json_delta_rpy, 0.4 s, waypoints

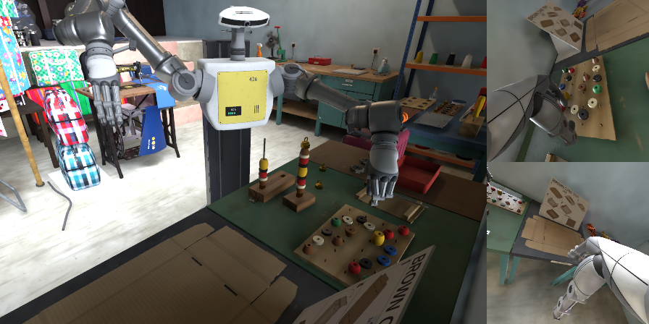R 423 -472 1079, 0 0 -100, 100 0 0, 104, tips 9 -10 133, 25 112 135, 7 113 135, -11 113 131. L 747 144 876, 1 0 -100, -83 55 -1, 20, tips 15 -25 122, 17 -76 124, 7 -47 80, -11 -43 72. Base. Camera 1236 -409 1305, -84 31 -44, 34 94 1

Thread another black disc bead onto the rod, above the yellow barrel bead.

{"right": {"position": {"x": 0.5, "y": -0.3, "z": -0.3}, "rotation": {"roll": -0.1, "pitch": 0.0, "yaw": 0.0}}, "left": {"position": {"x": -13.8, "y": 2.2, "z": -20.7}, "rotation": {"roll": 0.0, "pitch": 0.1, "yaw": 0.0}, "grip": 0.19, "thumb": {"thumb_x": -0.2, "thumb_y": 0.0, "thumb_z": 0.0}, "index": {"index_x": -0.5, "index_y": 0.0, "index_z": -0.1}, "middle": {"middle_x": 0.0, "middle_y": 0.0, "middle_z": 0.1}, "ring": {"ring_x": 0.0, "ring_y": 0.0, "ring_z": 0.1}}, "base": {"forward": 0.0, "left": 0.1, "turn_left": 0.0}}
